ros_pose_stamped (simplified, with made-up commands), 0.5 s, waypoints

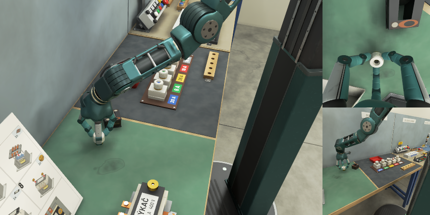R 557 88 42, 0 0 -100, -87 49 0, 31, tips 0 -23 151, 21 12 151, -21 12 152. Base. Camera 547 826 749, -19 -76 -62, -98 18 8
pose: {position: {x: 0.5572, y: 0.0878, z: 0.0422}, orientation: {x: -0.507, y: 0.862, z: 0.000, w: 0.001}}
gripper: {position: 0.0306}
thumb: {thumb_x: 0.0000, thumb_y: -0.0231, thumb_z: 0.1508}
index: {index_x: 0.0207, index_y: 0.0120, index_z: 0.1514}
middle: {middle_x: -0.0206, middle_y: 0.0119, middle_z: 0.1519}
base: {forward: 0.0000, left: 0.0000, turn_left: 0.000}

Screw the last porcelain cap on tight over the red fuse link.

pose: {position: {x: 0.5134, y: 0.0292, z: 0.0934}, orientation: {x: -0.458, y: 0.889, z: -0.001, w: 0.002}}
gripper: {position: 0.0161}
thumb: {thumb_x: 0.0000, thumb_y: -0.0157, thumb_z: 0.1476}
index: {index_x: 0.0080, index_y: 0.0047, index_z: 0.1456}
middle: {middle_x: -0.0080, middle_y: 0.0047, middle_z: 0.1460}
base: {forward: -0.0001, left: 0.0000, turn_left: 0.000}
